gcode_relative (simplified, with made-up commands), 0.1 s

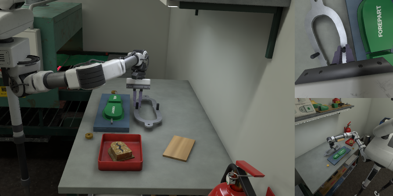R 722 72 53, -2 -31 -95, -100 0 2, 12. Base. Camera 685 -1203 607, 6 92 -38, 100 -4 5

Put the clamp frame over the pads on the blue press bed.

G91 G1 X-2.2 Y0.4 Z11.9 A0.0 B0.0 C0.0 S0.0
